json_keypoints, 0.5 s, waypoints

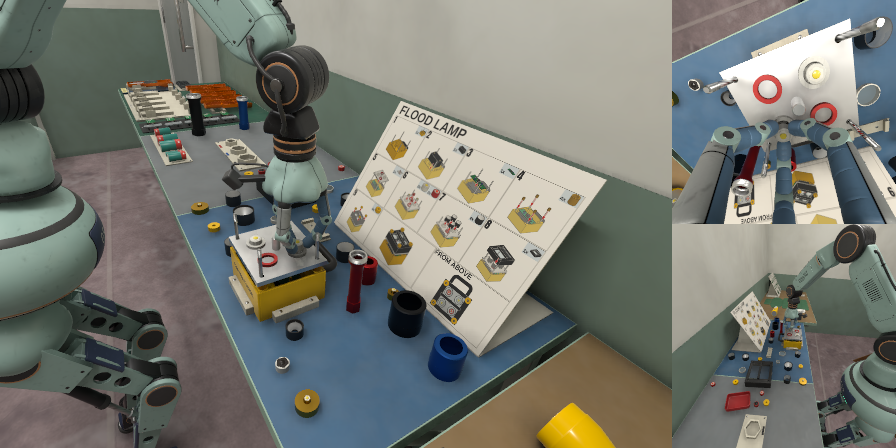R 343 -368 108, 1 0 -100, 77 64 0, 15, tips 0 -16 146, 12 7 146, -15 8 146. Base. Camera 124 -820 459, 46 71 -53, 85 -52 5
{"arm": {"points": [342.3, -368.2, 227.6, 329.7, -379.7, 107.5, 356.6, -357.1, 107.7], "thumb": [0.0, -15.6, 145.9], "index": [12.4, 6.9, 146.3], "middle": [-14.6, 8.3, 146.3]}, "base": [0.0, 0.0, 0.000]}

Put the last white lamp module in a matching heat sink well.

{"arm": {"points": [343.3, -368.5, 223.2, 335.6, -374.6, 103.1, 351.0, -361.5, 103.2], "thumb": [0.0, -8.9, 142.6], "index": [4.3, 2.7, 142.2], "middle": [-6.4, 4.2, 142.2]}, "base": [0.0, -0.4, 0.000]}
